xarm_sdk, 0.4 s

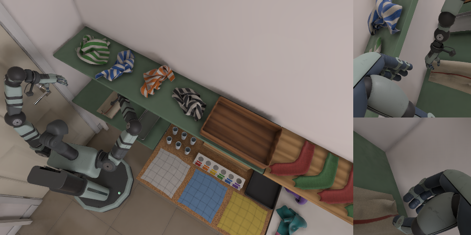R 610 -89 82, 32 21 -92, 80 46 39, 22, tips 13 22 104, 17 57 105, 3 56 105, -10 56 102. L 347 103 462, 6 5 -100, -66 76 0, 81, tips 13 10 103, 18 -89 104, 3 -90 105, -11 -90 102. Base. Camera -144 -602 1431, 42 3 -91, 19 -98 6
right.set_servo_cartesian([609.5, -89.0, 82.3, 157.2, -1.3, 120.2])
right.set_gripper_position(232)
right.move_thumb(12.6, 21.9, 104.2)
right.move_index(17.2, 56.7, 105.1)
right.move_middle(3.3, 56.2, 105.2)
right.move_ring(-10.3, 56.4, 102.4)
left.set_servo_cartesian([347.4, 103.2, 461.9, -179.8, 4.4, -139.0])
left.set_gripper_position(850)
left.move_thumb(12.6, 10.3, 103.3)
left.move_index(17.7, -89.0, 104.3)
left.move_middle(3.4, -89.5, 105.3)
left.move_ring(-10.5, -90.1, 102.1)
base.move(0.0, 0.0, 0.0)

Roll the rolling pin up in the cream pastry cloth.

right.set_servo_cartesian([580.1, -99.1, 77.1, 154.9, -1.2, 137.4])
right.set_gripper_position(234)
right.move_thumb(12.6, 22.0, 104.2)
right.move_middle(3.1, 56.6, 105.1)
right.move_ring(-10.8, 56.5, 102.4)
left.set_servo_cartesian([347.3, 103.3, 461.9, -179.8, 4.4, -139.0])
base.move(-0.1, -0.2, 0.0)
